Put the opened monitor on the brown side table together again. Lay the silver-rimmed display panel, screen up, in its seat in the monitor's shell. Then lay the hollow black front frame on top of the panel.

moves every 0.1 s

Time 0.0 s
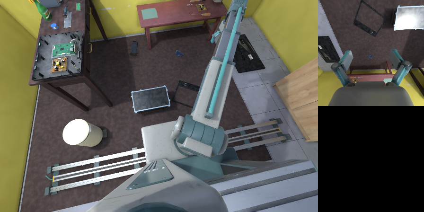C569 R607661436500600500402500480096e598605413 E488569

hold
E509490
E529466
E553438
E567422
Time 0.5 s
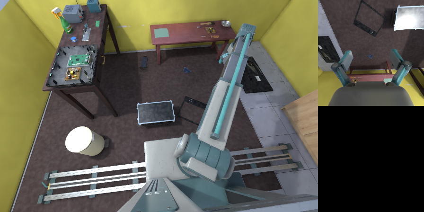C560 R632663417500600500400500493096e619607396 E496560

E561430
hold
hold
hold
hold
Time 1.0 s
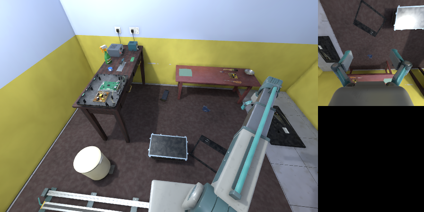C549 R662667388500600500401500510096e646612368 E506549

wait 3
R500501500
R500504500e500504500
R500510500e500510500
R500517500e500517500
R500523500e500523500
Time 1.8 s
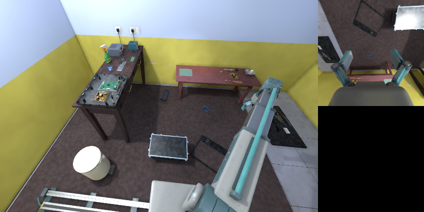C549 R662668388500600500401500510096e646611368 E506549

R500529500e500529500
R500534500e500533500
R500532500e500531500
R500528500e499528499
R500526500e500526500
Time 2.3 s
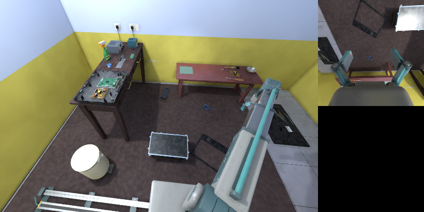C549 R662669388500600500401500510096e646612368 E506549

R500525500e500526500
R500528500e500528500
R500528500e500528500
R500527500e500527500
R500526500e500526500
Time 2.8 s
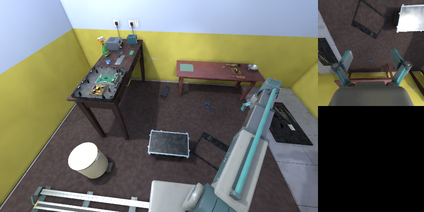C549 R662669388500600500401500510096e646612368 E506549

R500526500e500527500
R500529500e500529500
R500529500e500529500
R500528500e500528500
R500528500e500528500
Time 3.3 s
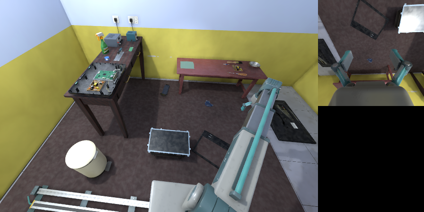C549 R662669388500600500401500510096e646612368 E506549

R500528500e500528500
R500528500e500528500
R500527500e500527500
R500523500e500524500
R500518500e500519500
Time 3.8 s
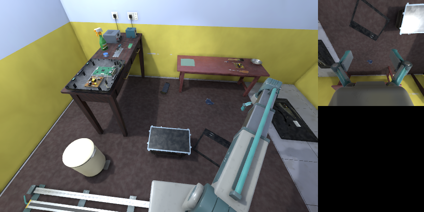C549 R662669388500600500401500510096e646612368 E506549

R500512500
hold
hold
R500501500
hold
hold
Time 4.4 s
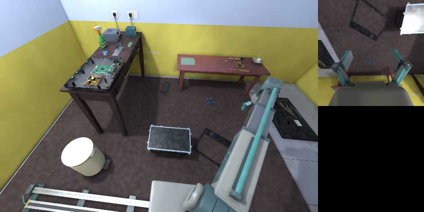C549 R662668388500600500401500510096e646612368 E506549

R482515505498494503460
R464529511496488505460
R449541516494483507460
R443545518493482508460
R442546517493482509465
